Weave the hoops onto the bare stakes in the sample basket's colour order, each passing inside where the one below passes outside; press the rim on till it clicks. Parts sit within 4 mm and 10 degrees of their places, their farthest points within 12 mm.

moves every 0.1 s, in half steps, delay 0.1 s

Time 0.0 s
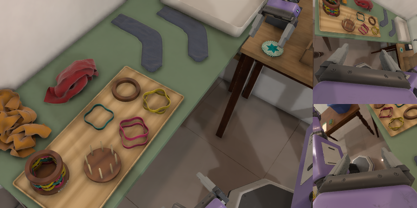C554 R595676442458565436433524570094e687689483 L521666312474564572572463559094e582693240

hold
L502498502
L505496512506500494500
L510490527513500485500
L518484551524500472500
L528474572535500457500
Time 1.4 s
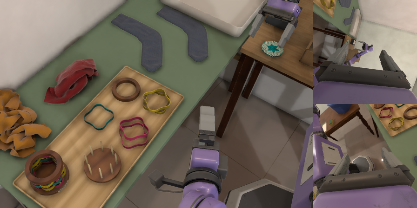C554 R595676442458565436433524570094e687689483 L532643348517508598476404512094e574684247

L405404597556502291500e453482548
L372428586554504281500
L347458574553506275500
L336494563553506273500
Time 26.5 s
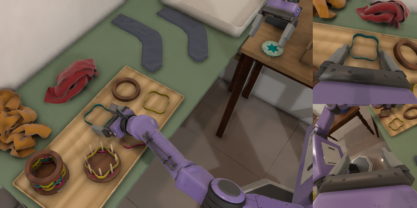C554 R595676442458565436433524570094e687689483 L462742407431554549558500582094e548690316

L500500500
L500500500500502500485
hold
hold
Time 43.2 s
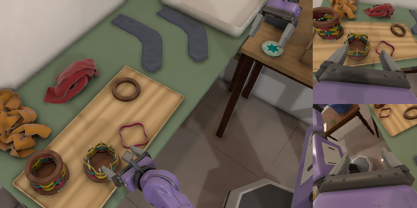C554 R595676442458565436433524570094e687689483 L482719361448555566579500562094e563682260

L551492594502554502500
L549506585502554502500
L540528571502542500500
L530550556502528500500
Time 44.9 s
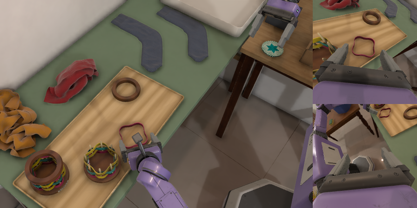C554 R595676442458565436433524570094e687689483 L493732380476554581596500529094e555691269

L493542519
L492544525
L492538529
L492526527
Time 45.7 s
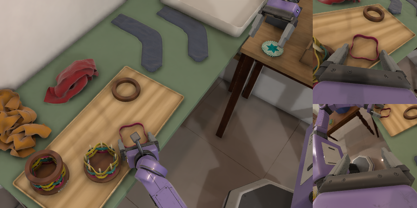C554 R595676442458565436433524570094e687689483 L491741386475554581596500530094e551694275

hold
hold
L500500500500500500485
hold
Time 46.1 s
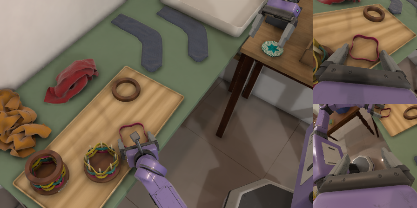C554 R595676442458565436433524570094e687689483 L491741387475554581595500530085e551694275

hold
hold
L500500500500500500493
L500500500500500500504
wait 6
Le502512494
L500494500
L500486500
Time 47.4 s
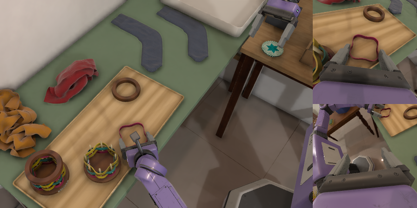C554 R595676442458565436433524570094e687689483 L491741387475554581596500530085e551695275

L500470498500494500500
L498452498498482500500
L496438498498470500500e514424503
L494430498498458500500e519400513
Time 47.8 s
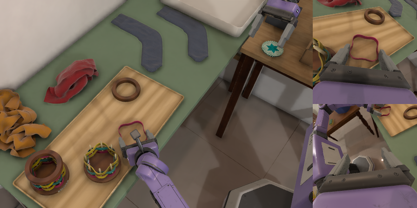C554 R595676442458565436433525570094e687689483 L491736387470554578593500536085e552690274

L492428497500452500500e528384522
L492426495500450500500
L489424491502448500500
L489424489500448500500
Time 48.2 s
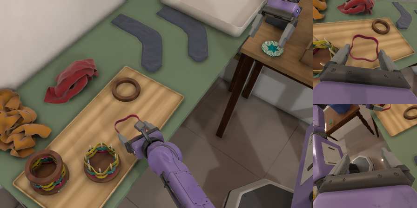C554 R595676442458565436433525570094e687689483 L490725386452555568582500557085e556674278

L487424489502446500500
L487426487502446502500
L487432485502446502500
L485438481500446502500
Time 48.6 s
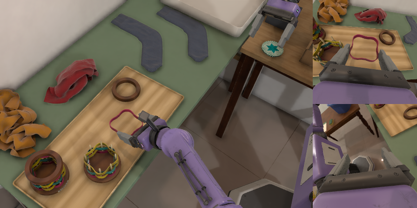C554 R595676442458565436433525570094e687689483 L488714384435554553563500578085e560665282

L478446474500448502500
L473456466500448500500
L467466458500448500500
L462474453500448500500
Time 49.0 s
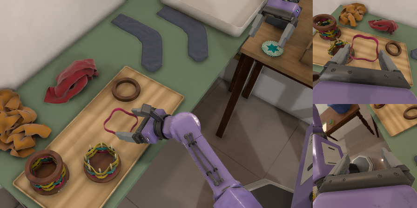C554 R595676442458565436433524570094e687689483 L484707380423554533540500592085e562659288

L458484445500448500500
L453490441500448500500
L453498439500448500500
L455504439500448500500
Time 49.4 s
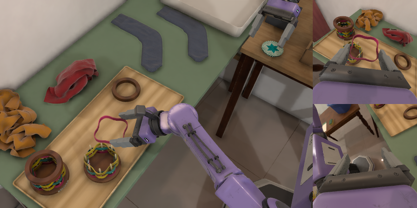C554 R595676442458565436433524570094e687689483 L477705372417554512514500599085e563657294

L460518445500454500500
L466532454500468502500
L475538468498482502500
L485530481
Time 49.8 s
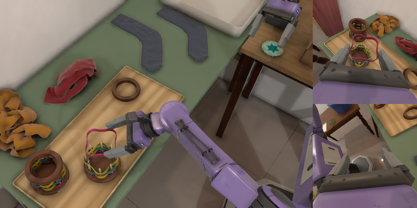C554 R595676442458565436433524570094e687689483 L472708364416554495494500600085e562658299

L491520489500496500500
hold
hold
L500502500
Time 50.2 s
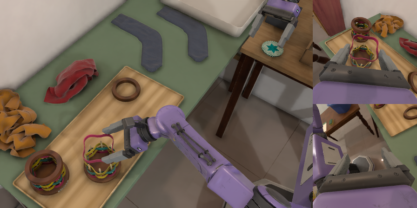C554 R595676442458565436433524570094e687689483 L470711363416554493492500600085e561659299

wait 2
L500510500
L500520500
L500538500e495506510
L500548500
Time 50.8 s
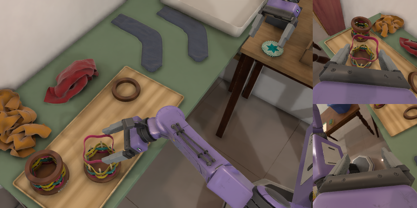C554 R595676442458565436433524570094e687689483 L470713363416554493492500600085e560659299

L500550500
L502544500
L500540500
L500538500
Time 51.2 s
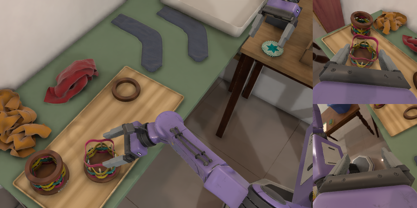C554 R595676442458565436433525570094e687689483 L470720363416554493492500600085e559661301

L500534500
L500528500
L502518500
L502512500500500500510
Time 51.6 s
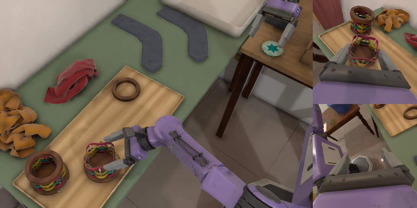C554 R595676442458565436433524570094e687689483 L470725363416554493492500600085e558663302

hold
hold
hold
hold
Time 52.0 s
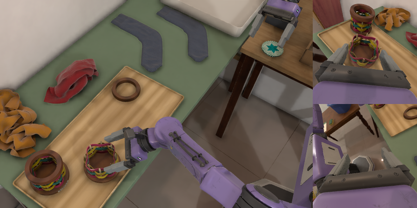C554 R595676442458565436433524570094e687689483 L471726363416554493492500600094e558663302

hold
L508494499
L520488502
L545476509
L562468523500502500500
L559474558500514500500
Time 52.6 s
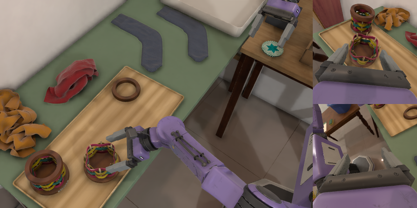C554 R595676442458565436433525570094e687689483 L474724364416554493492500600094e560660301

L541486597500528500489
L518504633500540500500
L502516652500546500487
L494520663500548500500
